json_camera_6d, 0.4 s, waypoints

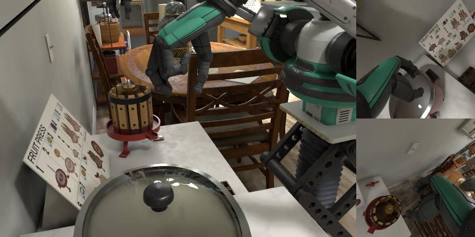R -190 -348 1016, 4 92 40, -70 -26 66, 52, tips 15 13 124, 23 80 125, 6 80 125, -10 40 66, -21 39 59. L 7 -53 506, 4 90 42, 100 -2 -5, 33, tips 15 -23 124, 23 -71 126, 6 -71 125, -10 -40 66, -22 -39 59. Base. Camera 591, -3 -91 -42
{"right": {"position": [-0.190, -0.348, 1.016], "rotation": [-0.714, 0.304, -0.631, -0.699, -0.264, 0.664], "gripper": 0.052, "thumb": [0.015, 0.013, 0.124], "index": [0.023, 0.080, 0.125], "middle": [0.006, 0.080, 0.125], "ring": [-0.010, 0.040, 0.066], "little": [-0.021, 0.039, 0.059]}, "left": {"position": [0.007, -0.053, 0.506], "rotation": [0.035, -0.426, 0.904, 0.999, -0.021, -0.049], "gripper": 0.033, "thumb": [0.015, -0.023, 0.124], "index": [0.023, -0.071, 0.126], "middle": [0.006, -0.071, 0.125], "ring": [-0.010, -0.040, 0.066], "little": [-0.022, -0.039, 0.059]}, "base": [0.000, 0.000, 0.000]}

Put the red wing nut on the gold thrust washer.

{"right": {"position": [-0.190, -0.347, 1.016], "rotation": [-0.714, 0.304, -0.631, -0.699, -0.265, 0.664], "gripper": 0.052, "thumb": [0.015, 0.013, 0.124], "index": [0.023, 0.080, 0.125], "middle": [0.006, 0.081, 0.125], "ring": [-0.010, 0.040, 0.066], "little": [-0.021, 0.039, 0.059]}, "left": {"position": [0.007, -0.053, 0.506], "rotation": [0.035, -0.426, 0.904, 0.999, -0.020, -0.049], "gripper": 0.034, "thumb": [0.015, -0.023, 0.124], "index": [0.023, -0.071, 0.126], "middle": [0.006, -0.071, 0.125], "ring": [-0.010, -0.040, 0.065], "little": [-0.022, -0.039, 0.059]}, "base": [-0.004, -0.012, 0.022]}
